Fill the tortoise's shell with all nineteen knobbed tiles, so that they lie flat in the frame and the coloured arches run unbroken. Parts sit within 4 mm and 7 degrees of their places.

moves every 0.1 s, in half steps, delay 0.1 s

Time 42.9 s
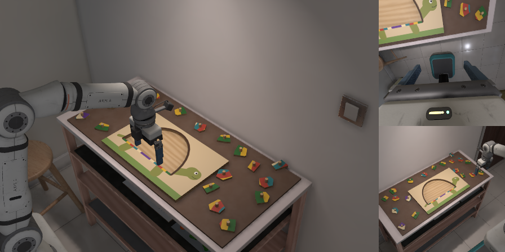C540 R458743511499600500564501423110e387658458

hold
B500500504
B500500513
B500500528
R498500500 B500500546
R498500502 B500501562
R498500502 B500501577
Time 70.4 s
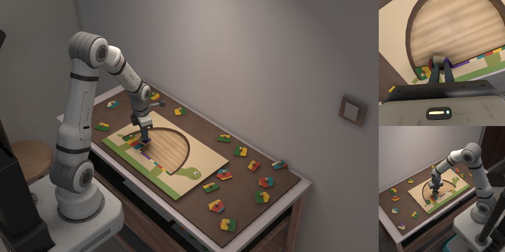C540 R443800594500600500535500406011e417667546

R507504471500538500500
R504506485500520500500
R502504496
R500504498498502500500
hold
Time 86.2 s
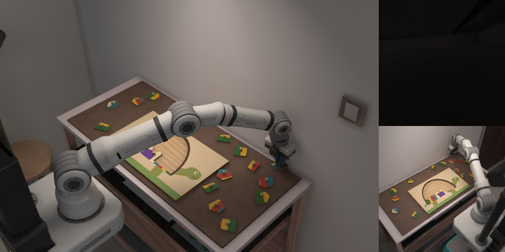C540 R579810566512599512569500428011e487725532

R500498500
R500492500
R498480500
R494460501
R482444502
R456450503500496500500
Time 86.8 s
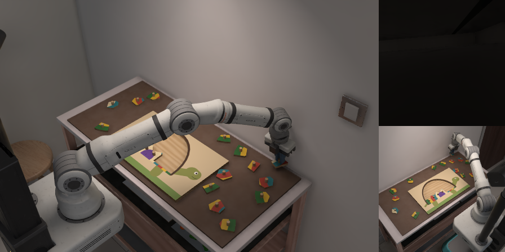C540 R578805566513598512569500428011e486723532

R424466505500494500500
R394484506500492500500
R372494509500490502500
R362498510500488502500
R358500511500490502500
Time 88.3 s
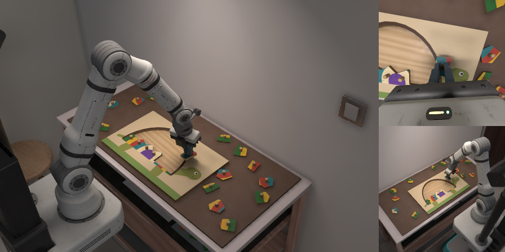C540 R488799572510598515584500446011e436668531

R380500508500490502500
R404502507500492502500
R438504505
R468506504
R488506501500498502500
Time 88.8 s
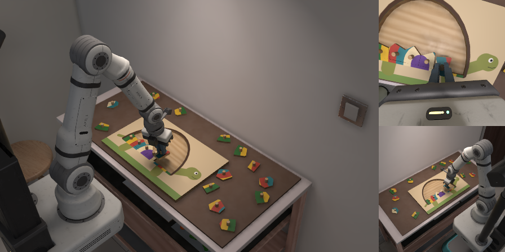C540 R462800573509598515588499452011e423663530

hold
hold
R500500500
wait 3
R502510504
R505520507
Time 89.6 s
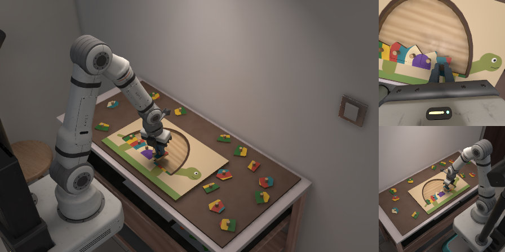C540 R460801573508598515588500453011e423663531

R505530507
R502530504
R500526500
R498520498
R498514498
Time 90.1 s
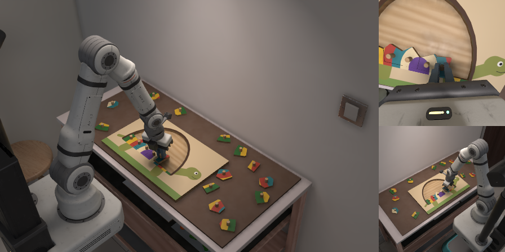C540 R461806575508598515588500453011e427666536

R498510498
hold
R498502500
hold
hold
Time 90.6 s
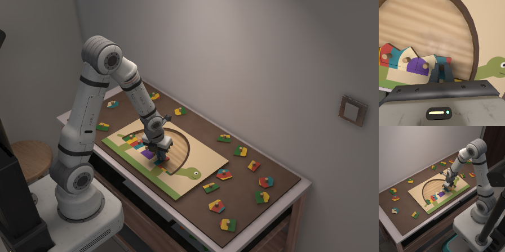C540 R461809574508598515588500453011e429667537

R498502500500500500510
hold
hold
hold
hold
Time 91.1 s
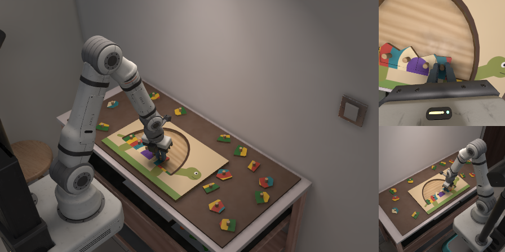C540 R460809574508599515588500453021e429667538

hold
R500494500
R500488500
R504476500
R510462499500504500500
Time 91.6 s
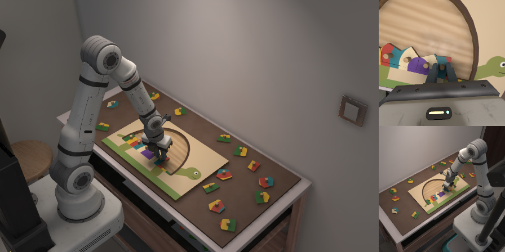C540 R460808575508598515588500453021e428667537

R532458496498516500505
R561466491496532502500
R595482489496550504500
R621494486496564504500
R635500484495572505500
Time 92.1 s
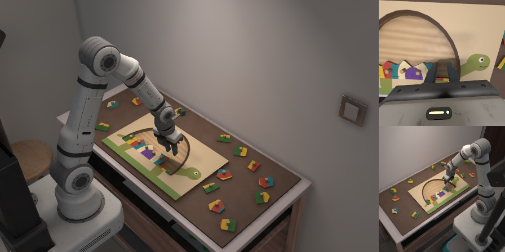C540 R472800573509599512577500437026e428665532

R641500483495574505500
R643500483497574506500
R643500483497574506500
R643502483499576506500
R643502483499576506500
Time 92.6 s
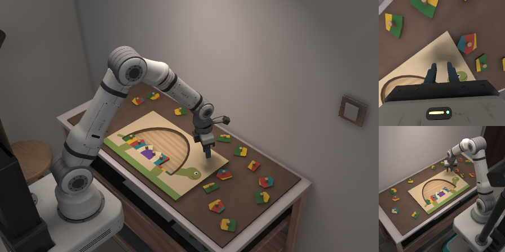C540 R510800569507600502518500402026e447675534

R641500483501574506500
R641500483501574506500
R629502487503568506500
R611502489502560504500
R581502490502544502500
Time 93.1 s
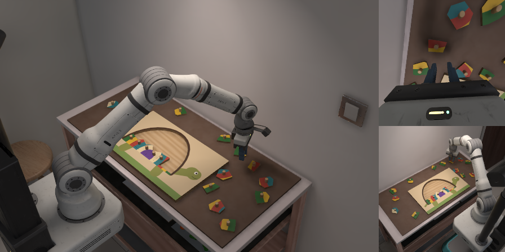C540 R544801565500600500457500410026e468694535

R548504494500526500500
R522506497
R508504501500502498500
hold
R498500500502500500500
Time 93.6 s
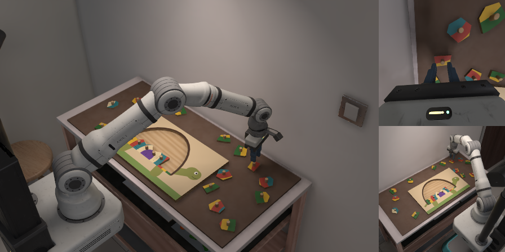C540 R554802564500600500443499418026e476703534

hold
hold
hold
R500510500
R500520500
R500534498
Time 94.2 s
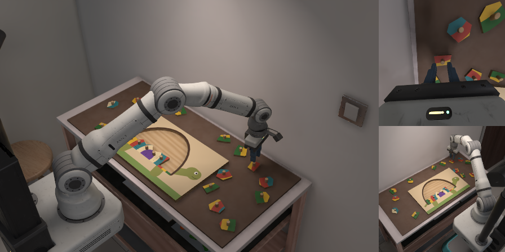C540 R553802564500600500443500418026e476703534

R500536498
R498532498
R500522500500500500474
R498512500
hold
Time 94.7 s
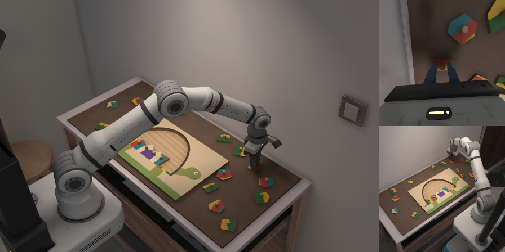C540 R553810564500600500443500418026e478707535

hold
hold
hold
R500498500
R500490500
R500480500
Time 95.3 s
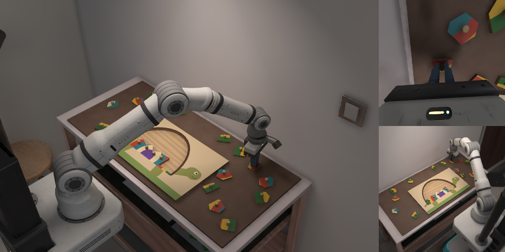C540 R553810564500600500443500418011e478707535

R496460500500496500500
R490448499500490500500
R474452501500476500500
R456468501500458500500
R436484504498440500500
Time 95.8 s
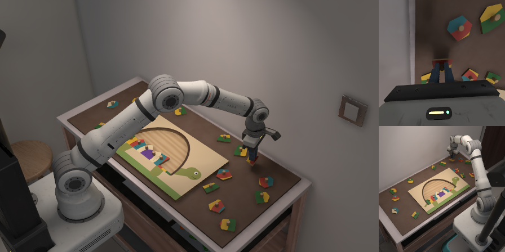C540 R550801564500600500452500412011e474701534

R424492503498428500500
R418498504500422500500
R418500504500422502500
R418500504500422502500
R418500504498422502500
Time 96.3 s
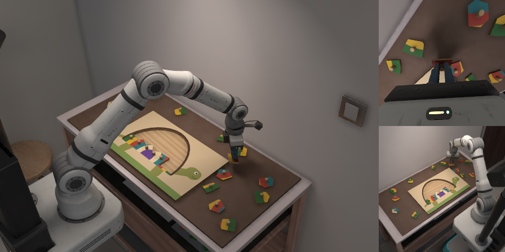C540 R531800565500600500514500401011e463688534

R416498504500420500500
R416498504500420500500
R416498504500420502500
R418500504498422502500
R418500504500422500500
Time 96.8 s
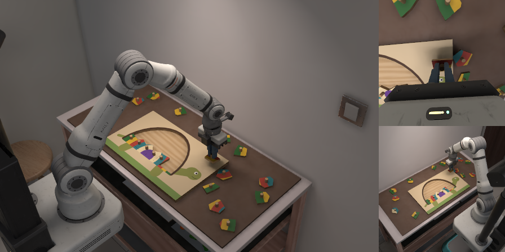C540 R510799566500600500574500433011e452678533

R418498502500422500500
R416498504500420500500
R418500504498420502500
R418500504498420502500
R418498504500422502500
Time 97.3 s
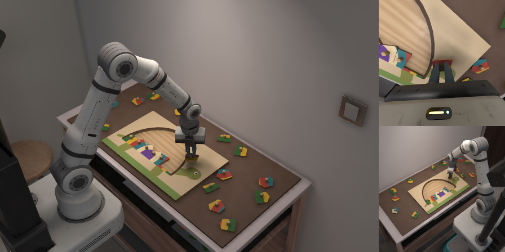C540 R489800567500600500600500495011e440671533

R418498504500422500500
R420500503500424500500
R428500502500432500500
R442502503500444502500
R464504502500464502500
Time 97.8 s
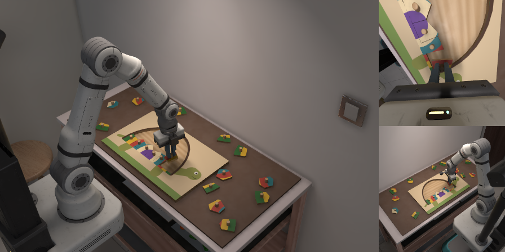C540 R469800567501600500583499555011e429666532

R482506500500482502500
R494504501500494500500
R496502500
R498502500
hold
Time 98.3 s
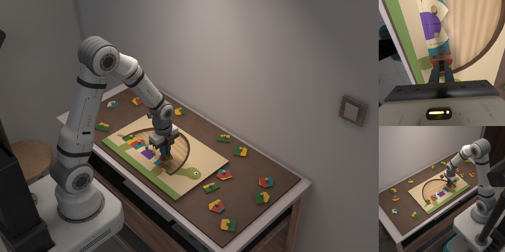C540 R466801568500600500576500566011e427665533

hold
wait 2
R502510500
R500520500500498500500
R500530500
R500530500
